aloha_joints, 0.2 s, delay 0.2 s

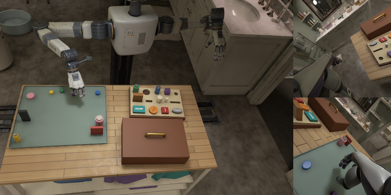R joints 109 112 -106 137 -106 61 -158, 366 -401 81, 1 0 -100, 99 11 1, 32, tips 15 23 124, 23 70 126, 7 70 126, -10 40 66, -21 39 59. L joints 94 88 -49 121 93 -97 33, 400 391 300, 0 0 -100, -100 0 0, 96, tips 15 12 123, 21 -106 124, 4 -106 125, -13 -107 122, -28 -104 102. Torso joints 621. Base. Camera 1244 -475 1153, -55 32 -77, 33 93 15
[1.636, 1.528, -0.863, 2.114, 1.619, -1.692, 0.582, 1.00, 0.015, 0.012, 0.123, 0.021, -0.106, 0.124, 0.004, -0.106, 0.125, -0.013, -0.107, 0.122, -0.028, -0.104, 0.102, 1.904, 1.958, -1.845, 2.391, -1.858, 1.072, -2.756, 0.33, 0.015, 0.023, 0.124, 0.023, 0.070, 0.126, 0.007, 0.070, 0.126, -0.010, 0.040, 0.066, -0.021, 0.039, 0.059, 0.621, 0.000, 0.000, 0.000]

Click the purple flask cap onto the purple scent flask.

[1.636, 1.526, -0.863, 2.113, 1.617, -1.693, 0.582, 1.00, 0.015, 0.012, 0.123, 0.021, -0.106, 0.124, 0.004, -0.106, 0.125, -0.013, -0.107, 0.122, -0.028, -0.104, 0.102, 1.797, 2.109, -1.824, 2.374, -1.780, 0.976, -2.989, 0.33, 0.015, 0.023, 0.124, 0.023, 0.070, 0.126, 0.007, 0.071, 0.126, -0.010, 0.040, 0.065, -0.021, 0.039, 0.059, 0.621, 0.000, 0.000, 0.000]
